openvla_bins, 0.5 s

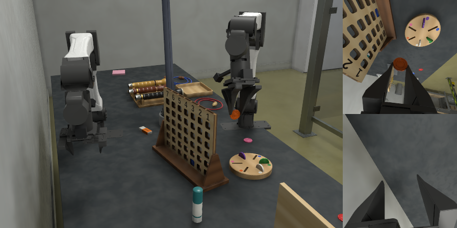R -246 105 1010, 0 92 39, 99 -6 15, 75. L 193 -9 1046, 3 100 -4, 97 -2 24, 31. Camera 610, -1 -92 -39

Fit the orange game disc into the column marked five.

128 128 128 128 128 128 255 102 94 127 118 193 155 96
